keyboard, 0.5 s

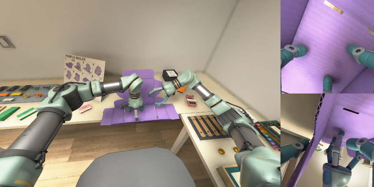R 86 422 460, -80 59 -5, -6 -16 -98, 71, tips 0 -42 147, 38 22 147, -38 22 146. L -28 496 388, 1 100 0, -91 1 42, 74, tips 0 45 146, 39 -25 147, -38 -21 147. Base. Head -7 40. Camera 513, 0 65 76, 100 0 0

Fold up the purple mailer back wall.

R> a2 f36 s13 i6 q5 j1 x2 thumb 0 -2 0 L> z4 index 0 3 -1
